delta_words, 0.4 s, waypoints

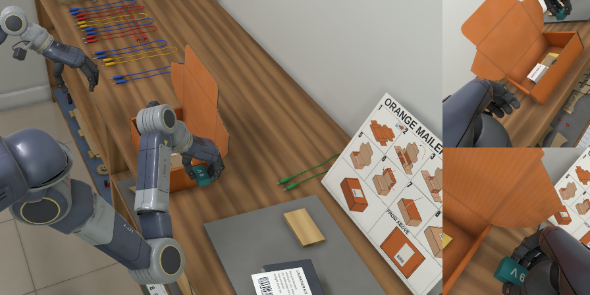R -10 1013 1074, 0 100 0, 91 0 42, 25, tips 15 27 124, 21 67 126, 4 67 126, -12 66 122, -27 62 110. L -350 944 1323, 14 99 0, -99 14 -1, 57, tips 15 -10 124, 21 -83 125, 4 -82 125, -12 -84 122, -27 -85 109. Base. Camera 1925, 3 65 76, 100 -4 0

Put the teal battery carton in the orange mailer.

R left 56 down 11 away 121 tipaway 0 close 15t501518495i499489497m499494498r500497499l500500500 L right 0 tipaway 0 open 1t500500500i500500500m500500500r500500500l500500500 B500500500
